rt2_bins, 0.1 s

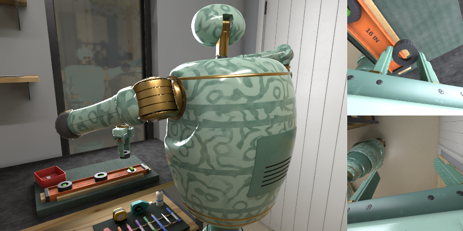R 176 -575 349, 0 0 -100, 0 -100 0, 110. L 467 161 121, 2 -1 -100, 67 -75 2, 49. Base. Camera -458 536 500, 80 -56 -21, -57 -82 0

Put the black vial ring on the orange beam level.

0 128 128 128 128 128 128 0 118 130 128 128 128 128 168 128 128 128
